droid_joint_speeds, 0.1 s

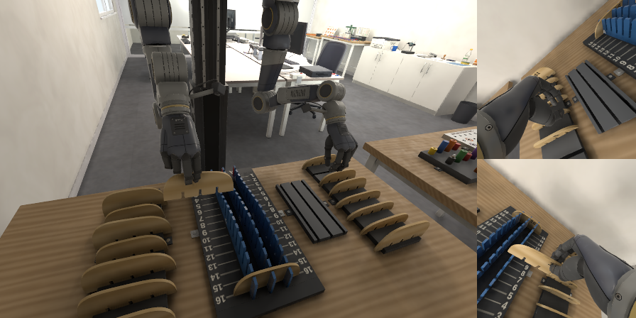R joints -6 16 3 112 -3 -90 3, 487 -176 194, 1 0 -100, 100 -1 1, 1, tips 15 40 124, 24 55 126, 6 56 125, -10 43 56, -22 42 51. L joints 9 2 11 109 15 -74 -22, 450 279 112, 4 -1 -100, -100 3 -4, 13, tips 15 -33 124, 24 -61 125, 6 -61 125, -10 -40 66, -21 -39 60. Torso joints 688. Base. Camera 877 -217 517, -76 30 -58, 33 94 6

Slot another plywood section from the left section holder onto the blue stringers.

[-0.20, 0.57, -0.13, -0.82, -0.18, 0.23, 0.31, 1.00, 0.000, 0.000, 0.000, 0.000, 0.000, 0.000, 0.000, 0.000, 0.000, 0.000, 0.000, 0.000, 0.000, 0.000, 0.000, 0.39, -0.35, 0.40, 0.26, 0.54, -0.16, -0.72, 0.86, 0.000, 0.000, 0.000, 0.000, 0.000, 0.000, 0.000, 0.000, 0.000, 0.000, 0.000, 0.000, 0.000, 0.000, 0.000, 0.000, 0.000, 0.000, 0.00]
